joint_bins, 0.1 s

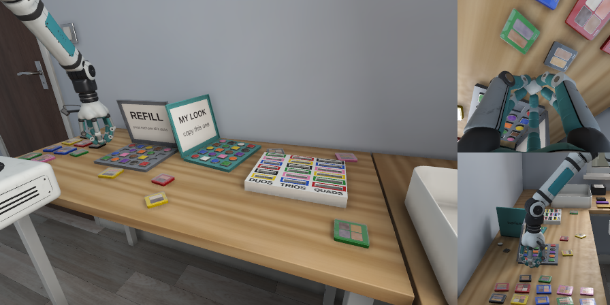R joints -22 26 109 -1 42 51, 538 189 47, 4 0 -100, 88 -47 4, 28, tips 0 -22 147, 20 -6 147, 13 18 147, -12 18 147, -20 -6 147. Torso joints 531. Base. Camera -115 -586 333, 86 33 -38, 34 -94 -4

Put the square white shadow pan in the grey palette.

131 124 134 126 125 112 20 128 128 128 128 128 128 128 128 128 128 128 128 128 128 128 128 128 128 128
